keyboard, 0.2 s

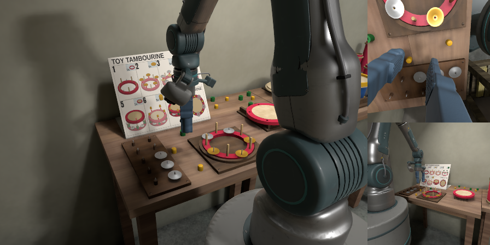R 4 377 666, 1 100 -5, 3 -5 -100, 41. Camera 491, -1 48 88, 100 1 0

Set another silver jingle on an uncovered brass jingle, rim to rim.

> a14 f5 s13 e8
